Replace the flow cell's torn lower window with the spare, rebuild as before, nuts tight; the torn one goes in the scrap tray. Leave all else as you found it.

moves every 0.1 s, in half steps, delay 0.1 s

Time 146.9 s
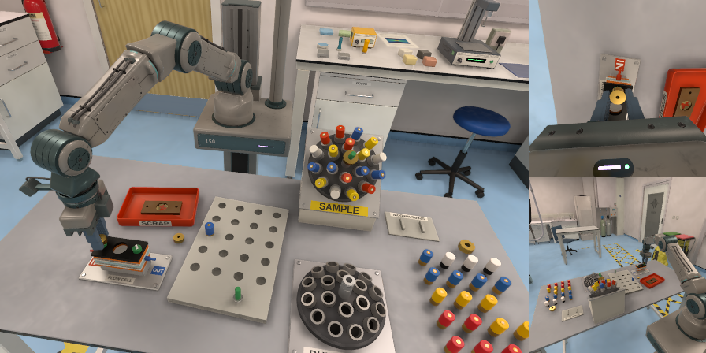C539 R414640360500600501494499600025e448560438

hold
hold
R500500500500502500510
R500500500500502500509
hold
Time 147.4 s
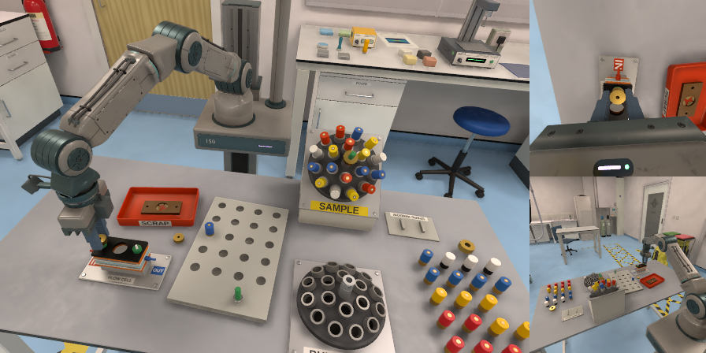C539 R414640360500600501498499600035e449561438

hold
R498492501
R498480501500502500500
R508468504498492501500
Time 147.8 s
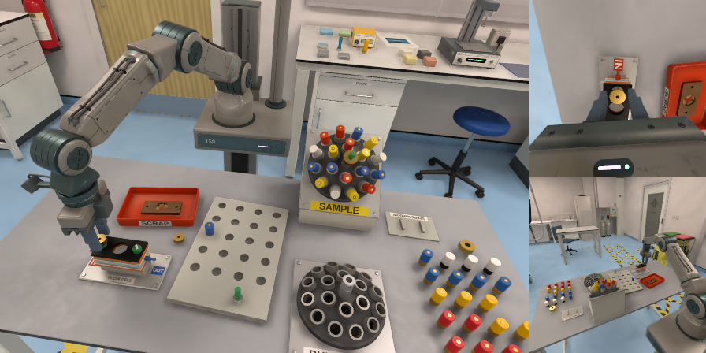C539 R414640360500600501498499600034e449560438

R523466513498470501500
R542470523500446500508
R551486531500426500500
R559500535500412500500
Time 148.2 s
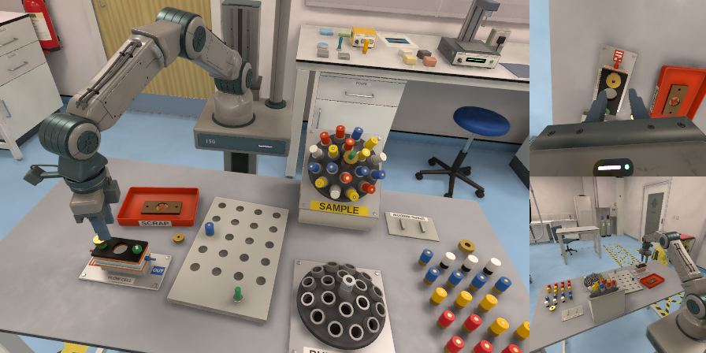C539 R419633364500600500473500596042e451554442

R560508537501404502500
R562510536501400502500
R559514535502398499500
R559516535502398499500
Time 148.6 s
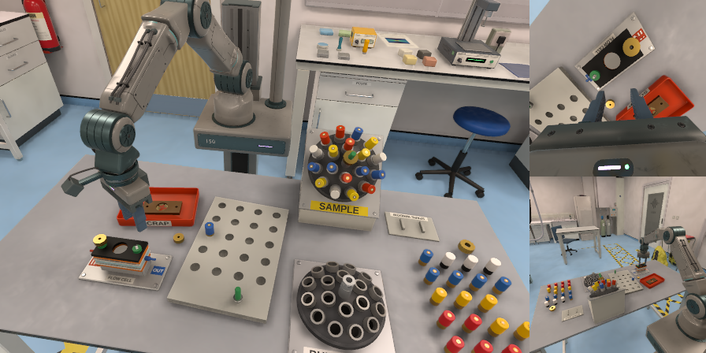C539 R432635371499600500418499557042e454544449

R556520535500400500500
R558524533500404500500
R554530531500410500500
R544542526500426500500
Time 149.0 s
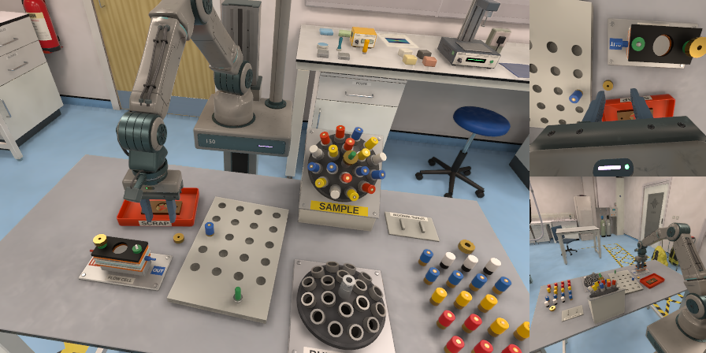C539 R444640377500600500400500491042e454539454

R527558516500450500500
R512564507502472499500
R503558501502488499500
R500538500
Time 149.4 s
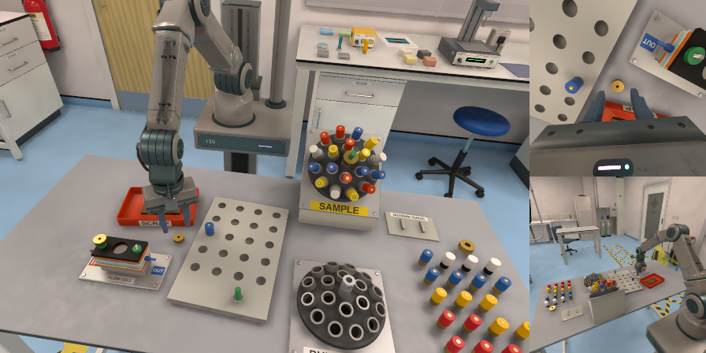C539 R449651380500600501409500459042e452541453

R501516502
hold
hold
hold
R500510500498500501500
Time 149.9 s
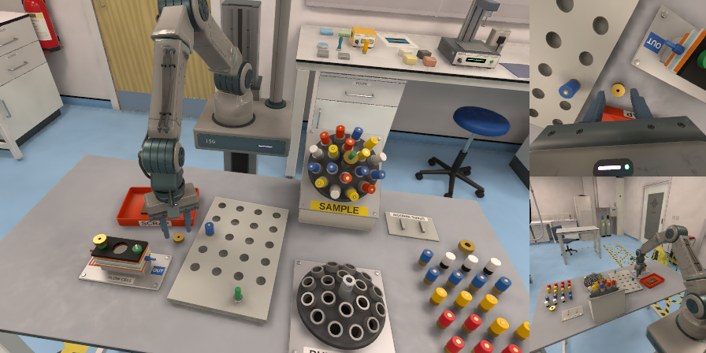C539 R449655380500600501409500459042e452543451

R498520501
R498528501
R497530499
R499522498
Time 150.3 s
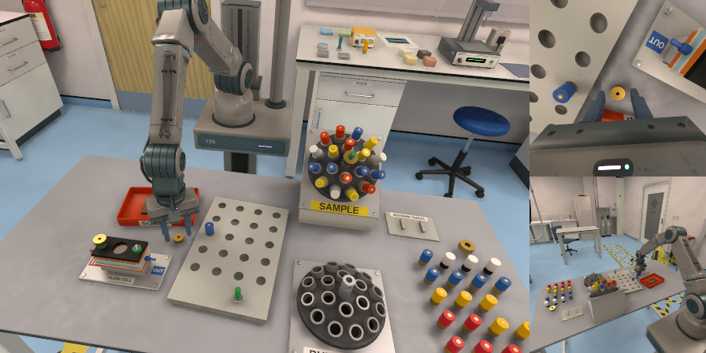C539 R449659380500600500409500459042e452544449

R500512500
hold
hold
R500500500500500500477
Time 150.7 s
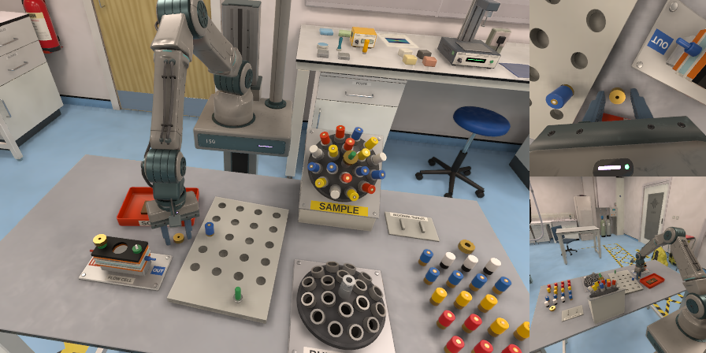C539 R449661380500600500409500459042e452546448

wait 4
R500500500500500500492
hold
hold
R500486500
R500470500
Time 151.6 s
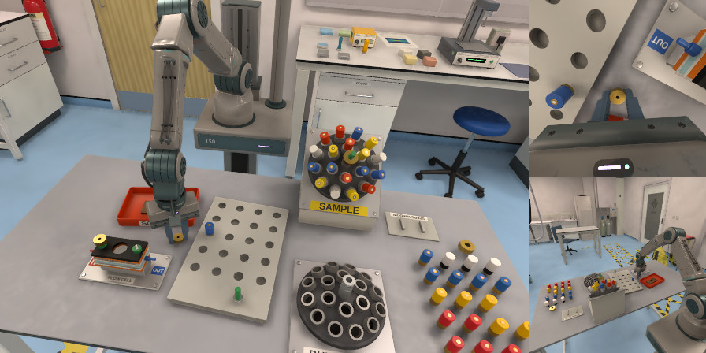C539 R449661380500600500409500459025e452546448

R500446500
R500428500501498502500
R498422497501484502500
R496430493502468499500
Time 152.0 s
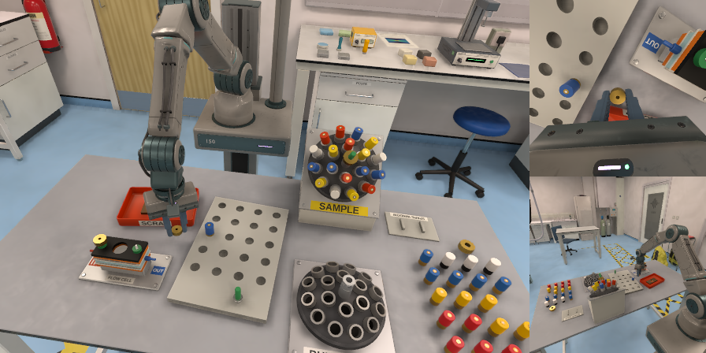C539 R449652380499600500409499458025e453541452

R490446485502446499500
R485460477500430500500
R480470470500418500500
R478474467500412500500
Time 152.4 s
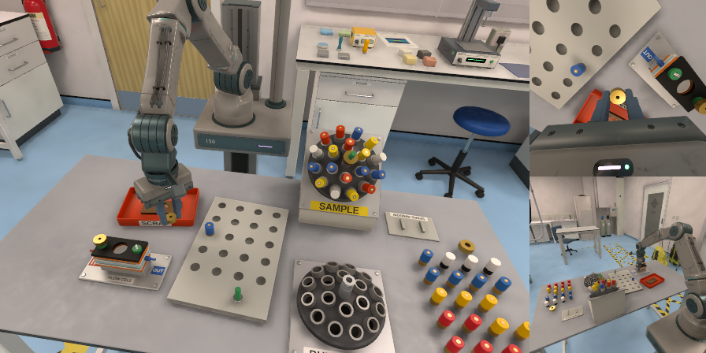C539 R447640377499600500429500430025e450540455

R476476463500408500500
R476480463500406500500
R476484463500406500500
R475486462500406500500
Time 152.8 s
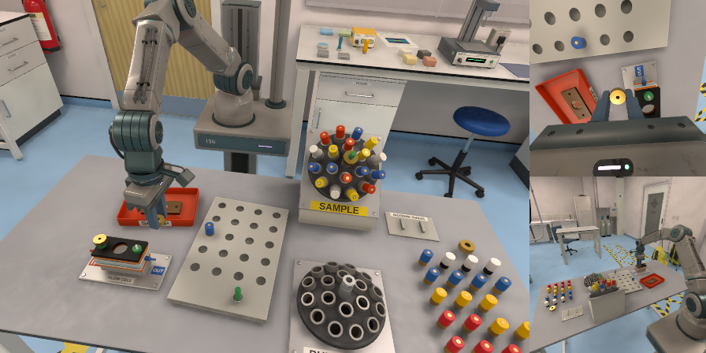C539 R442635370499600501485501401025e443545452

R475488462500410500500
R475492462500414500500
R475500462498420501500
R475508466498430501500
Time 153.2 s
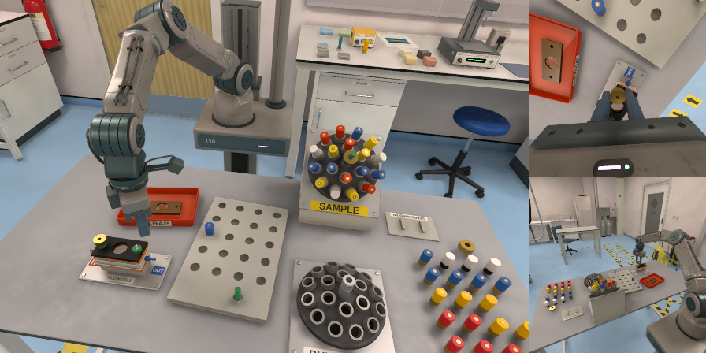C539 R437632363499600501547501412025e438553448

R486520478500456500500
R494526492500480500500
R499520498
hold
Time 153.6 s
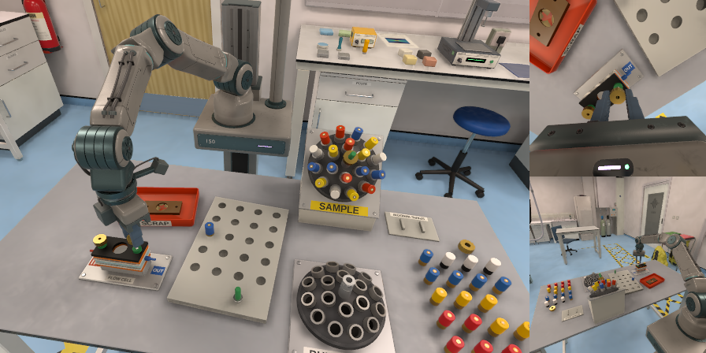C539 R434636358499600501574501433025e436560444

hold
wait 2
R503502501
R503504501
R500508500
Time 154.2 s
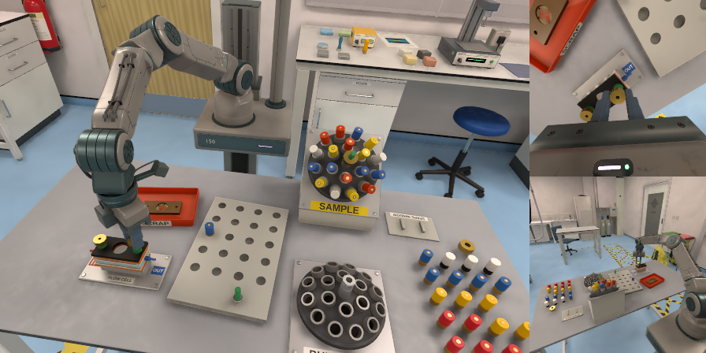C539 R434637358499600500575501433025e436560444

R498510501
R500510500
R500508500
R500506500
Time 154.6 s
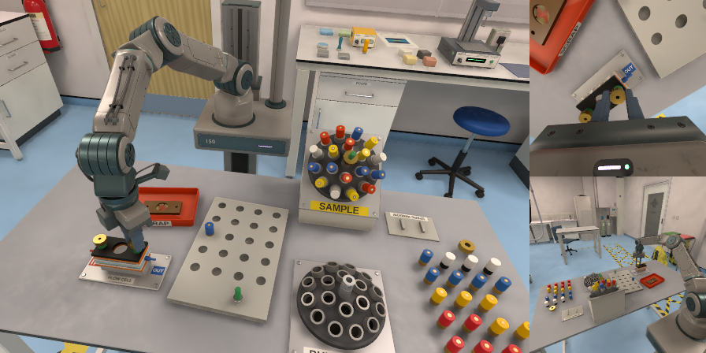C539 R434639358499600500575501433025e436561444

hold
hold
R500500500500550500500
R500500500500598500500
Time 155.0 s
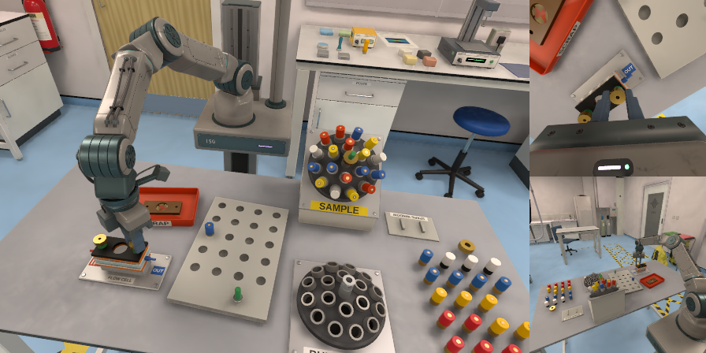C539 R434639358499600500575501433025e436561443

R500500500500624500500
R500500500500626500500
R500500500500626500500
R500500500499626498500
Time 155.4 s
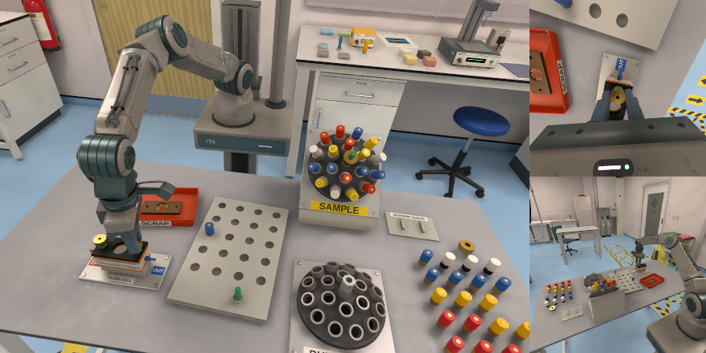C539 R434639358499600501506501400025e440559442

R500500500500626500500
R500500500500626500500
R500500500500626500500e519496497
R500500500500628500500
